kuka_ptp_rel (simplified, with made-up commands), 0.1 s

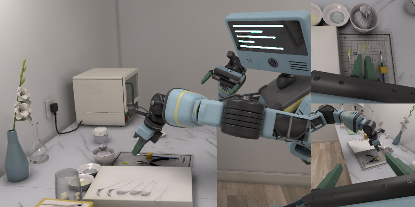R joints 102 33 -23 140 -103 76 8, 418 -52 241, 42 86 -29, 89 -32 34, 110. L joints -29 142 69 89 89 -57 -140, 695 201 63, 51 -14 -85, -25 -97 1, 8. Torso joints 226. Camera 428 1247 513, 18 -95 -25, -98 -17 -3

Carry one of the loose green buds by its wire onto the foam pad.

L: PTP_REL {A1 -1.02, A2 0.65, A3 -0.47, A4 -0.93, A5 -0.48, A6 1.09, A7 0.03}
L: GRIP(9.0)
